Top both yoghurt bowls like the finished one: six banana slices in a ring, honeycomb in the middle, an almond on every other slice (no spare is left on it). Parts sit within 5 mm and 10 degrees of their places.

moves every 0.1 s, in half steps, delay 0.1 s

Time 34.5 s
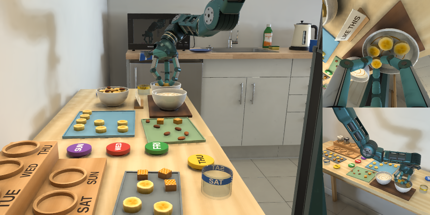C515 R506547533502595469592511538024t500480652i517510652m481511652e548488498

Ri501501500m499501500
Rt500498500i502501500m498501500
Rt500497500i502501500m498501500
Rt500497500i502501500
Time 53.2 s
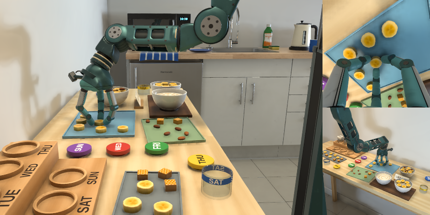C515 R456562463500600500583500556029t500477652i519511652m480511652e535496461

Rt500501500i496498500
Ri501500500m501499500
Rt500504498i495497498m504498498
R500498500t500506498i494496497m505497497
R500484500t500505498i494497497m504498498
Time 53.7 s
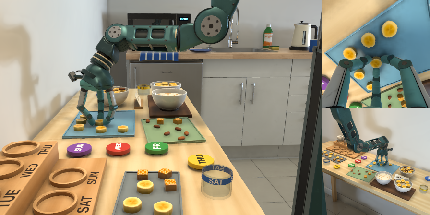C515 R456562463500600500583500555025t500479653i518510653m482511653e535496461

R503468503500502500500i496497498
R519454515504514501500
R537448533506528500500t500503499
R558448553510538501500
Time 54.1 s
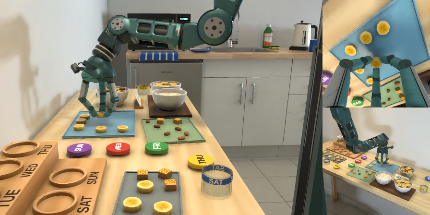C515 R458555466499600502587500550024t500480652i518510652m482510652e537497460

R571450566512544503500t500504499i495497498m504498498
R581456571514548504500
R584462574514548504500t500505498
R585470576513548506500i494496497m504498498
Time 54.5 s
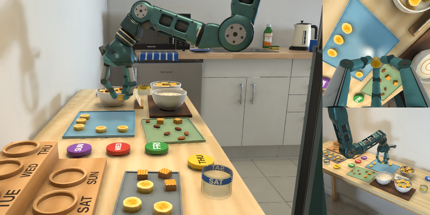C515 R473545479499600510598499520024t500480653i518510652m482510652e551501459

R585474578513548506500
R585478578514548508500
R585484578514546508500
R583492576514544508500
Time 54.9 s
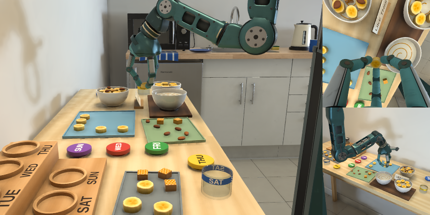C515 R491539495498598519599505486024t500480652i517510652m482510652e565502455

R577498570512540509500
R564508556510534509500
R546514543509526506500
R525512523506514502500
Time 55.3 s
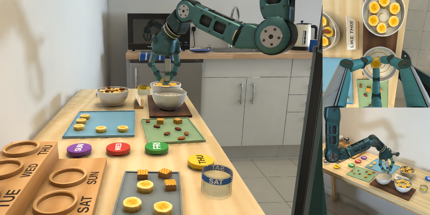C515 R506539509498596526591513461023t500480652i517510652m482510652e574502449

hold
hold
hold
R499516502
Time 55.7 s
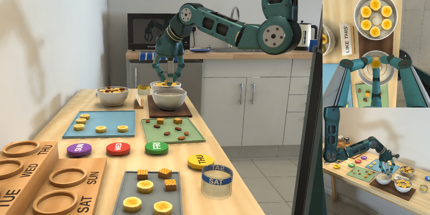C515 R507541511498596528590514458023t500480652i517510652m482510652e576502448

R499532502
R499534502
R500526500
R500518500
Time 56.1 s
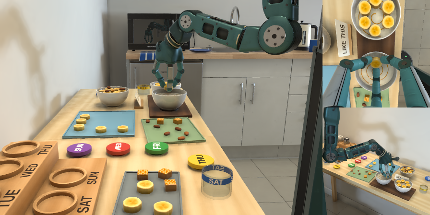C515 R507546511499596528590514458023t500480652i517510652m482510652e576502448

R500510500t500503499i496497498m503499499
R498504499t500501500i499499500m501500500
Rt500499500i501500500m499500500
R500500500t500499500i501501500m499501500
